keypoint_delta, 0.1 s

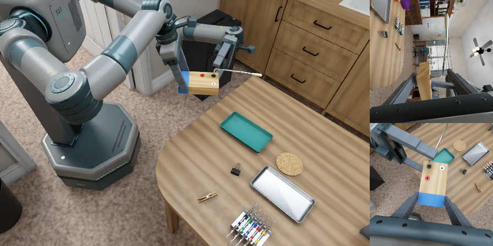R 8 641 713, 31 95 -2, -6 0 -100, 80. L 113 639 726, -39 0 -92, 8 -100 -3, 100. Camera 891, 1 78 62, 100 -1 0

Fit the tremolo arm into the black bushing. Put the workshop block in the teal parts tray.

R499499500501500490502500510 L500502501494540501504461498
